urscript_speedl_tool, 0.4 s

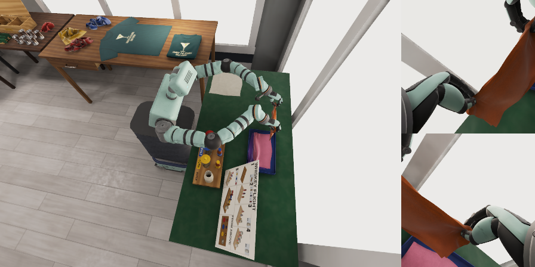R 383 968 550, 26 96 -9, 91 -27 -32, 0, tips 13 38 102, 18 48 105, 4 46 104. L 430 969 734, 27 96 -9, -91 28 31, 0, tips 13 -34 102, 17 -46 104, 4 -47 104. Base. Camera 1129, -5 87 49, 100 6 0

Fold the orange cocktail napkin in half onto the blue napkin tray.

speedl(in_tool([-0.106, 0.055, 0.015, -0.21, 0.02, -0.04]), a=5) # right
rq_move(255) # right
set_thumb([0.000, 0.000, 0.000]) # right
set_index([0.000, 0.000, 0.000]) # right
set_middle([0.000, 0.000, 0.000]) # right
speedl(in_tool([0.107, -0.037, 0.011, 0.19, -0.02, -0.04]), a=5) # left
rq_move(255) # left
set_thumb([0.000, 0.000, 0.000]) # left
set_index([0.000, 0.000, 0.000]) # left
set_middle([0.000, 0.000, 0.000]) # left
set_base([0.000, 0.000, 0.000])
